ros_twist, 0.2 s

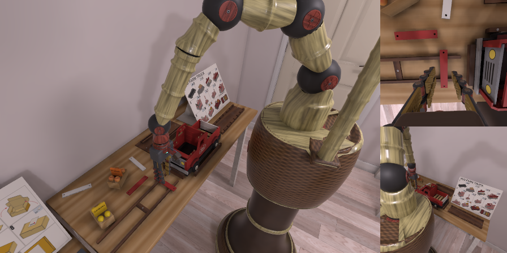R 531 241 72, 0 0 -100, -27 -96 0, 38. Base. Camera 239 781 799, 25 -76 -60, -95 -32 1

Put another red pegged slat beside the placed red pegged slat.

twist: {linear: {x: -0.002, y: -0.003, z: -0.083}, angular: {x: -0.01, y: 0.01, z: -0.06}}
gripper: {position: 0.038}
cmd_vel: {linear: {x: 0.000, y: 0.000}, angular: {z: 0.00}}
